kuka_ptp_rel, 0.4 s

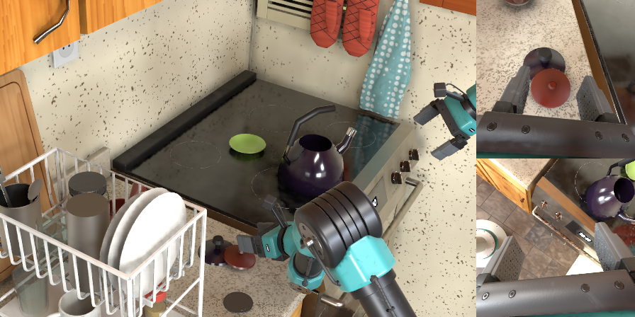R joints -9 -1 108 4 43 112, 518 -273 322, 50 41 -76, 84 -43 32, 94. L joints -12 42 118 -145 52 -38, 712 73 73, 89 13 -43, 12 -99 -7, 64. Camera -159 981 1092, 61 -58 -54, -66 -75 6

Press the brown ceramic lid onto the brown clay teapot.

L: PTP_REL {A1 0.52, A2 1.05, A3 -0.69, A4 -0.78, A5 0.21, A6 0.46}
L: GRIP(35.6)
